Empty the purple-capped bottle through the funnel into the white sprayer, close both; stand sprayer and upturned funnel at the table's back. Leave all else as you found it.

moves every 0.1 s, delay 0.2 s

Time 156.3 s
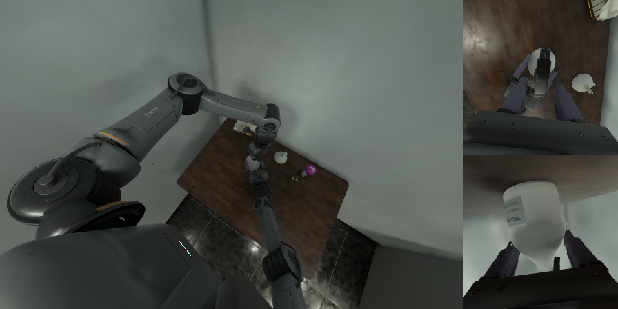C569 R529717326484524596401500483077e535639212 L530688324500600500581500559048e463591333

L500514500500500500462
L500508500
hold
hold
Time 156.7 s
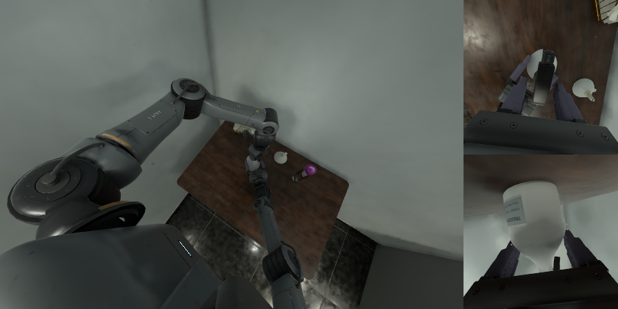C569 R529717326484524596401500483077e535639212 L530694324500600500580501560041e464594332

L500500500
hold
hold
hold
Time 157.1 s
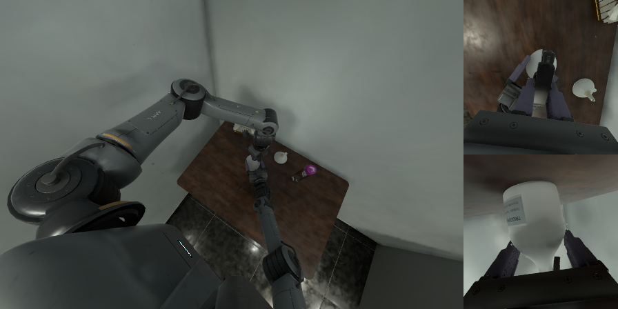C569 R529717326483524596401500483077e535639212 L530694324500600500580500560024e464594332

L500500500500512500500
L500500500500526500500
L500500500500538501500e506488501
L500500500500547501500
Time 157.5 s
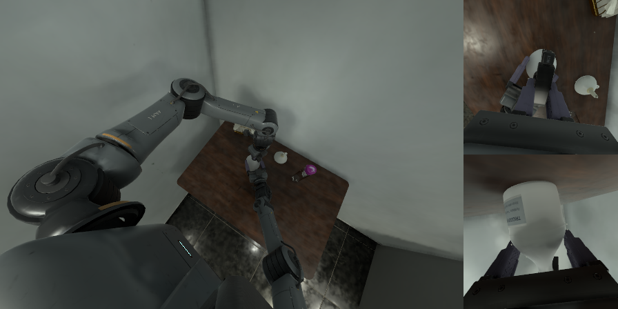C569 R529717326484524596401500483077e535639212 L530694324500600500590500544024e464593332

L500500500500551500500
L499500500500552500500
L499500500500552500500
L500500500500552500500e509485500
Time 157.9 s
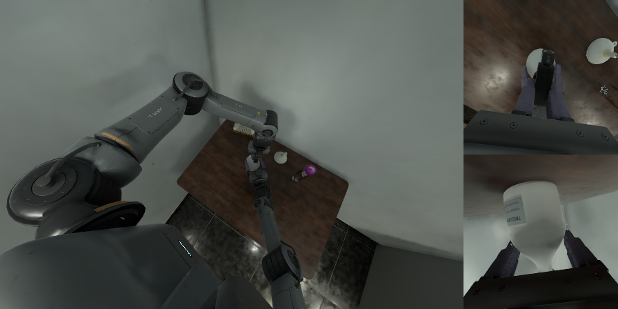C569 R529717326484524596401500483077e535639213 L530694324500600500596500471024e467587333

L501500500500552500500
L501500500500551500500
L500500499500551500500
L500500499500552500500
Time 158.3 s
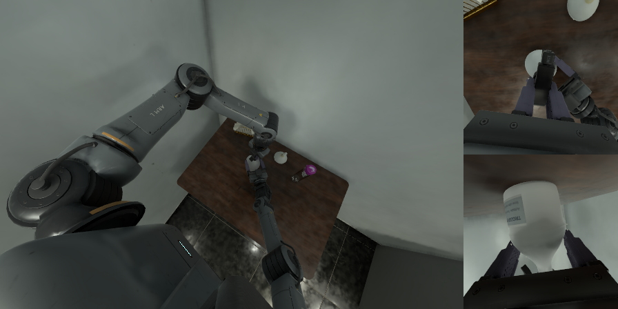C569 R530717326484524596401500483077e535639213 L530694324500600500548500412024e471581332

L500501499499552500500
L500502499499552500500
L500502499499552500500e503498499
L500503498499552500500e502501499
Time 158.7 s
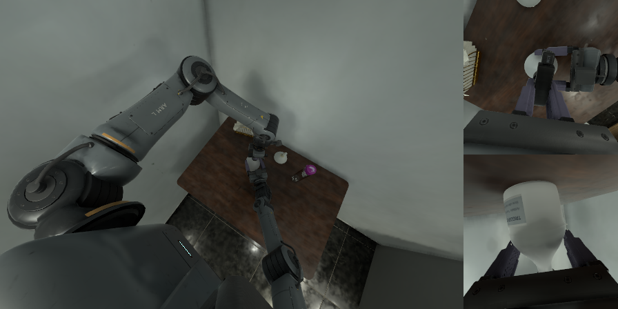C569 R529717326484524596401500483077e535639212 L530694324500600500471500404024e474576331

L500503498499552500500e502501499
L500503498499551500500e504498498
L500503498499550500500
L499503498500548500500
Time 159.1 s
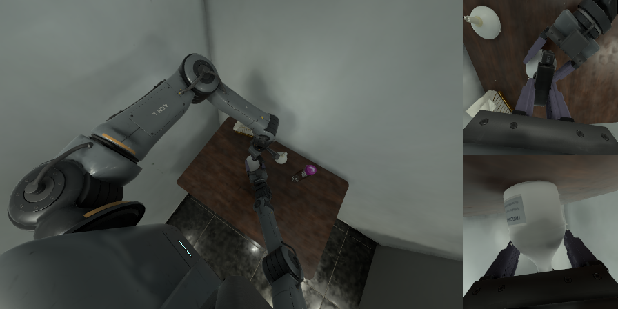C568 R530717326484524596401500484077e535639212 L530694324500600500412500452024e475575331

L498503497500540501500
L498503497500530501500
L498502499500517501500
hold
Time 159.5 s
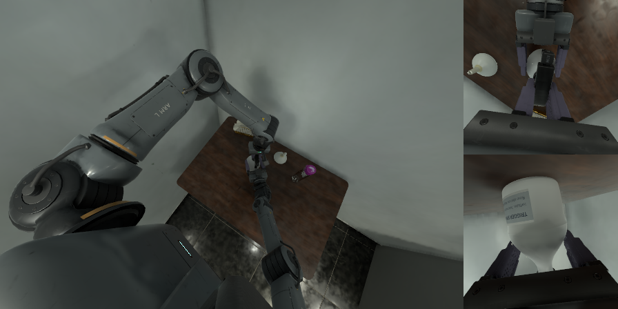C568 R530717327485523596401501485076e534639213 L530695324500600499400500507024e478571329

L498502500
hold
R500503497499498500518
hold
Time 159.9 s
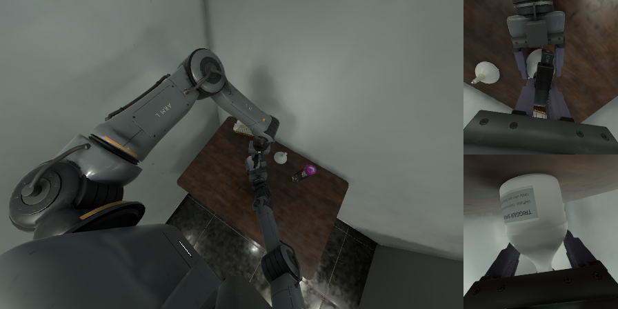C568 R529716327485523596401500484075e534639213 L530694324500600499401500512024e479570329

hold
L498502500501501500500
R500502498499499500500
hold
